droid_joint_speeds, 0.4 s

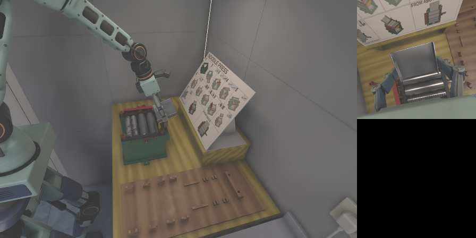R joints -23 23 -2 111 -14 29 32, 542 163 204, 34 0 -94, 0 -100 0, 115. Torso joints 388. Base. Camera 406 -516 700, 24 75 -62, 96 -27 4

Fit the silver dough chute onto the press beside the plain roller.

[-0.01, 0.01, -0.01, 0.02, -0.01, -0.03, 0.01, 0.25, 0.000, 0.000, 0.000, 0.000]
